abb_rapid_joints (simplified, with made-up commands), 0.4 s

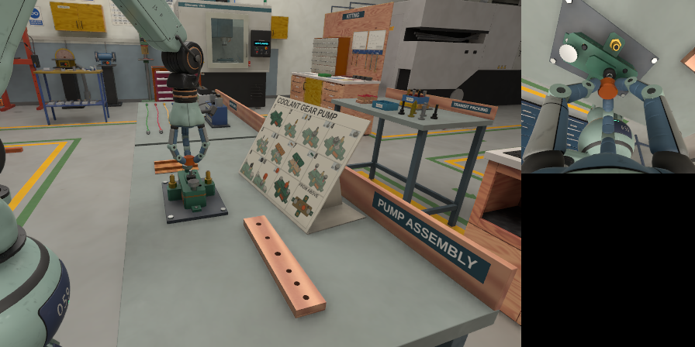R joints -36 16 112 -6 46 129, 343 252 134, -1 0 -100, 2 -100 0, 24, tips 0 -21 146, 17 10 147, -17 10 146. Torso joints 274. Base. Camera 263 -536 409, 32 87 -38, 94 -33 2
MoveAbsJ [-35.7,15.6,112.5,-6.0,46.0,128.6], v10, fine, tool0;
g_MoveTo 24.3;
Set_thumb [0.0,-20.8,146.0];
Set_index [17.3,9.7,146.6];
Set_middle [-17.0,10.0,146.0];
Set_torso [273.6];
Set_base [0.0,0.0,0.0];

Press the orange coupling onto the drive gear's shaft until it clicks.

MoveAbsJ [-35.4,16.4,112.8,-6.8,44.9,129.2], v30, fine, tool0;
g_MoveTo 9.3;
Set_thumb [0.0,-8.8,140.7];
Set_index [0.9,0.2,138.1];
Set_middle [-1.0,0.3,137.7];
Set_base [0.1,0.1,0.0];
